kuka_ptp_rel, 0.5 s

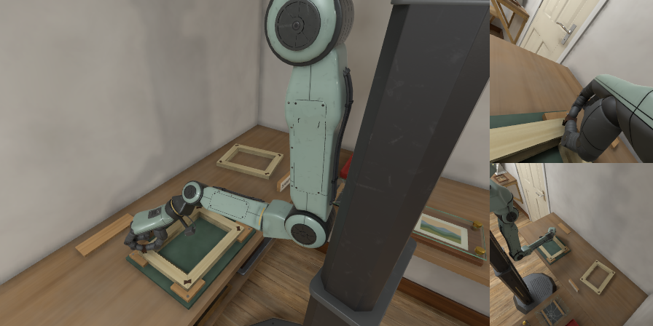R joints -14 -14 101 43 -49 -59, 444 226 40, 18 23 -96, 56 77 30, 0, tips 22 42 129, 25 67 131, 8 54 76, -13 51 68. Torso joints 830. Base. Camera -166 414 720, 57 -62 -54, -73 -68 1

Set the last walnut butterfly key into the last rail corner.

PTP_REL {A1 -0.03, A2 0.16, A3 -1.08, A4 0.54, A5 0.69, A6 -0.81}
GRIP(0.1)
